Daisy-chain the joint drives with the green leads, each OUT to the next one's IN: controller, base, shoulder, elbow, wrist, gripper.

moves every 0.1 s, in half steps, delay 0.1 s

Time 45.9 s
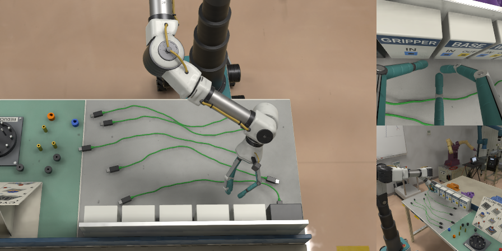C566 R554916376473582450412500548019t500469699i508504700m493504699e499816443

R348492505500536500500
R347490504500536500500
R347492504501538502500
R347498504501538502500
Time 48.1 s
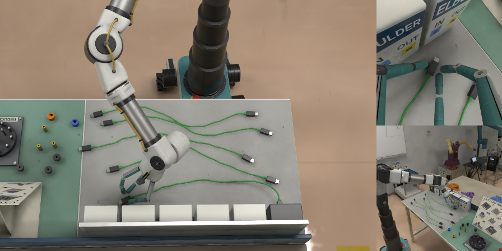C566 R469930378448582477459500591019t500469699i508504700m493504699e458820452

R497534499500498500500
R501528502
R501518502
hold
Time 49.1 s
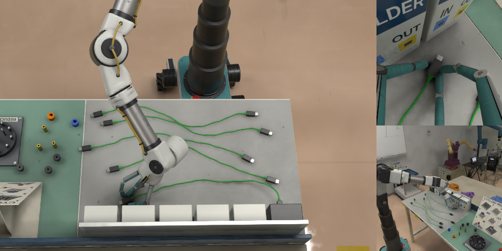C566 R469938378448582476458500591018t500469699i508504700m495504699e461825452

Rt500505500m503498500
Rt500505500i496499499
Rt500501500i495498498
Rt500515495i477488489m519489491
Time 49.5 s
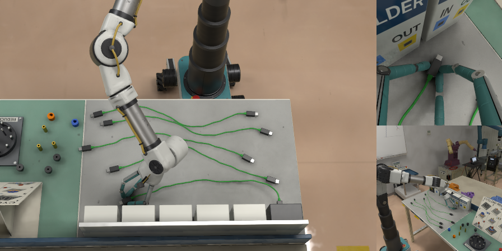C566 R469938378448582476458500591012t500474700i506502701m497502699e461825452

R502488503t500530488i460478475m535479478
R502468503t500534486i456476470m541476472
R515442509498494501500t500526491i463480477m534480479
R540422520498482501500
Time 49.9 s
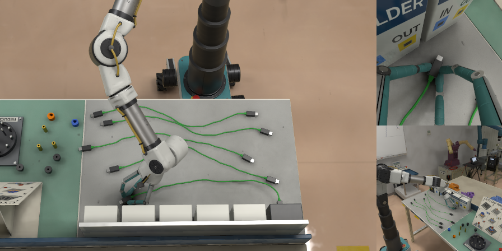C566 R469937378448582476458500591007t500478698i504502700m498502699e460824452

R571414531500468500500
R596414541500458500500
R615422544501450502500e485448495
R630434542501442502500
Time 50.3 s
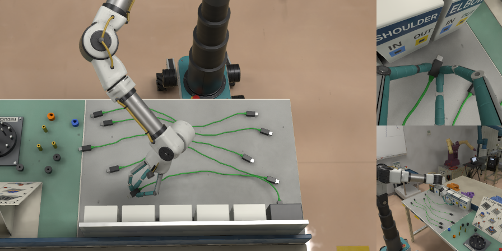C566 R478924381452582468445500584007t500478698i504502700m498502699e454816452

R639452534501438502500t500527490i461478475m535478477
R645470525500436500500t500525491i463479477m533480479
R646488515501434502500
R646504508501434502500m533480480
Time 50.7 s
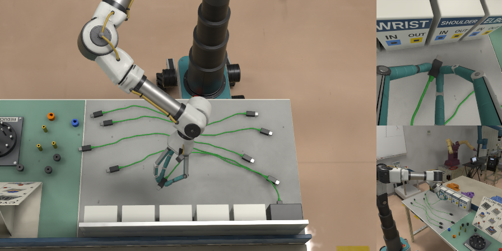C566 R500915386465582454420500561007t500478698i504502700m498502699e456810450

R646520501502436503500e559508477
R643532496502438503500e572516476
R630540485503444505500
R610544472501452506500
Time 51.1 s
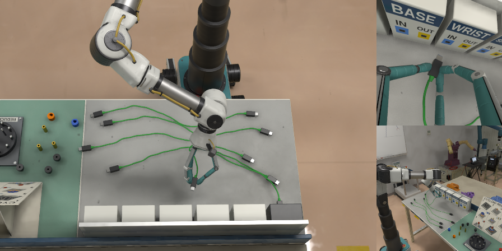C566 R525918385482582445404498528007t500478698i505502700m498502699e466811446

R579540460500464504500t500527490i461478475m535479477
R547532454501476502500t500525491i463479477m533480479
R521522454t500529490i459477473m537477476
R507516458499494498500t500525492i463479477m533480480
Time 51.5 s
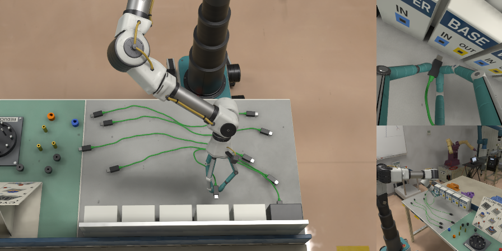C566 R541925379493582444400495505007t500478697i505502700m498502698e476814444

R502510468
R501504483
hold
hold
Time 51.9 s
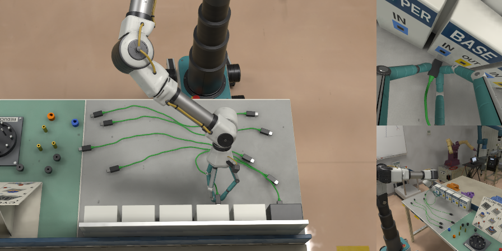C566 R542928373495582443400495502007t500478698i505502700m498502698e478816444

hold
R502498499497504499500
R501500494494510499500
R503500493
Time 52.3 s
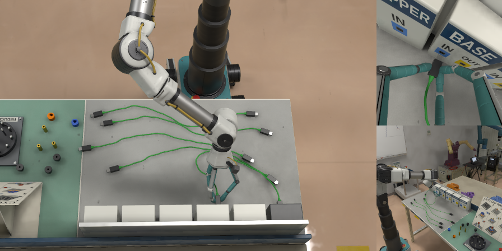C566 R542928373495582443400496503007t500478698i505502700m498502698e478817444

R503498493496506500500
R502498492
R502498487
R501498483500500504500
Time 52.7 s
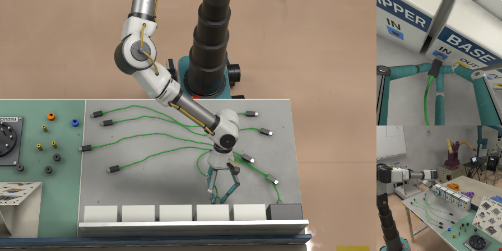C566 R542928371493581441400496507007t500478698i505502700m498502698e480818444

R502496477500500507500
R501494476501500509500
R501496476499500510500t500529489i459477473m537477476
R501496478497500511500t500533487i455474469m542475471
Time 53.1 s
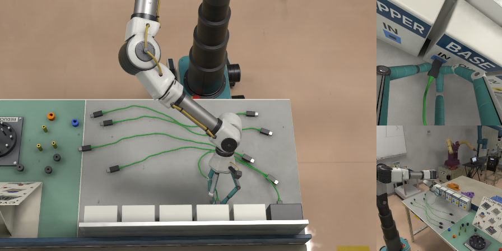C566 R542928368490581442401492507007t500478698i504502700m498502699e483818444

R499496484497502511500t500536485i451472464m546473467
R497496492498502501500
R497496499497502492500
R497496502498500489500i452472465
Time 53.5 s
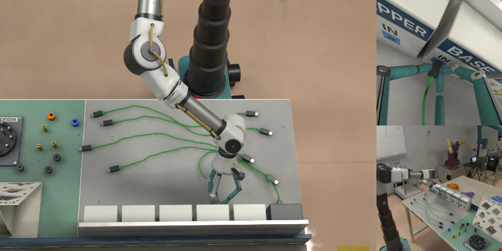C566 R542928368487580442401488507006t500479697i503502700m498503698e487818443

hold
hold
hold
hold
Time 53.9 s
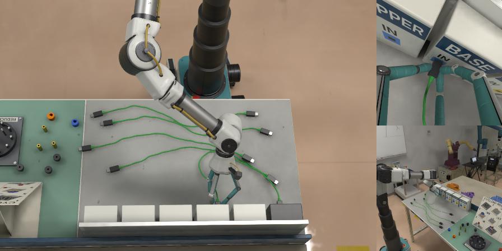C566 R542928368490580441400493507006t500479697i504502700m498502698e483818444

Rt500492500i503502499m494502501
Rt500488500
R500496500t500486500m495502501
Rt500492501
Rt500501501
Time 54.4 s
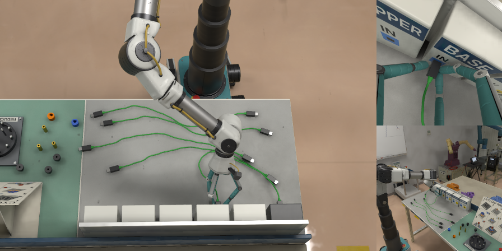C566 R542928367490580441400493507017t500470697i506503699m494504699e483818444

Rt500504502
hold
hold
hold
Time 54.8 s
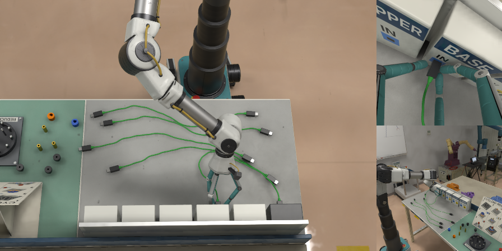C566 R542928367490580441400493507019t500469699i507504699m493504699e483818444

hold
R501478509500502500500
R499460517501504497500
R486440537502516492500
R464436555503528486500e443460503
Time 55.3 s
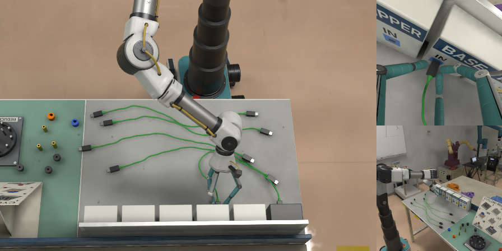C566 R542924369490580441401494508019t500469699i507504699m493504699e482816444

R430446562502542487500
R399466561500550493500
R380480556501556497500
R371488554500558500500
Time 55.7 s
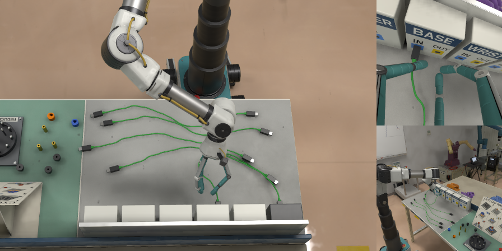C566 R529917379482582445405500531019t500469699i507504699m493504699e471811445

R368488554500560500500
R366490553501558502500
R365490551501558502500
R365492551501558502500e440496528
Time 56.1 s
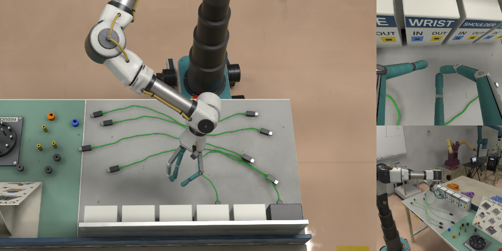C566 R506915387466582454420500560019t500469699i507504699m493504699e460810448

R366500550501558502500e439498531
R366510550501558502500e442500532
R370528548500556500500e446512534
R373542546500552500500e451522535
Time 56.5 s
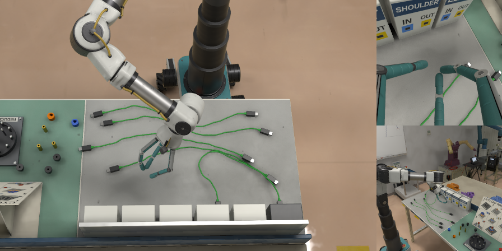C566 R485915395454582466440500580019t500469699i507504699m493504699e450810453

R389554541500544500500
R405556536500538500500
R428548528500528500500
R449534520500520500500
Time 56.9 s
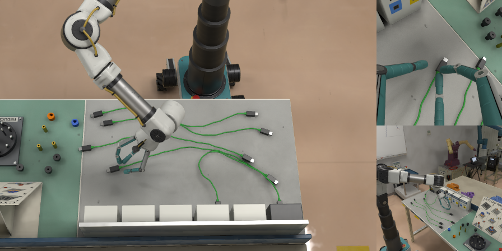C566 R465924403447582480464500593019t500469699i507504699m493504699e442813459

R471518514
R488508507501506502500
hold
hold
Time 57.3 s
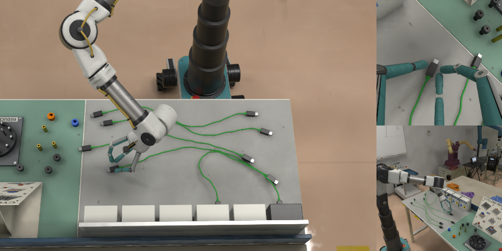C566 R458928406445582485473500596019t500469699i507504699m493504699e441816461

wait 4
R503496501
hold
hold
R501512502497498499500
R499526503497496499500
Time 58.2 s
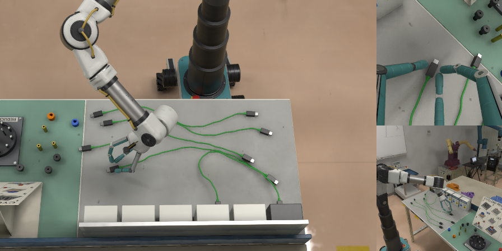C566 R458928405444582485473499596019t500469699i507504699m493504699e441816460

R499536503
R499538503500496500500
R501534502
R501528502
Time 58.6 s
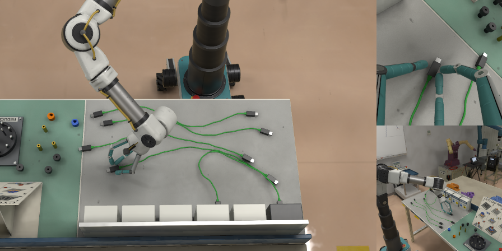C566 R458934405445582483471500596019t500469699i507504699m493504699e442819460

R501518502
hold
hold
Rm496501501
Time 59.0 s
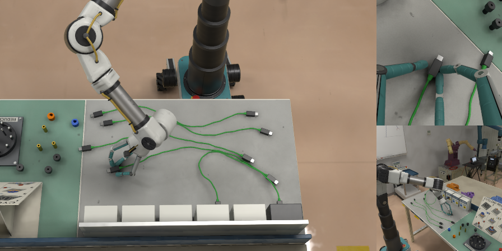C566 R458937405445582483471500596018t500469699i507504699m494504699e443821460

Rm494501502
Rm492501503
Rt500504500i497498500m502498501
hold
Rt500504500i497498500m503497500
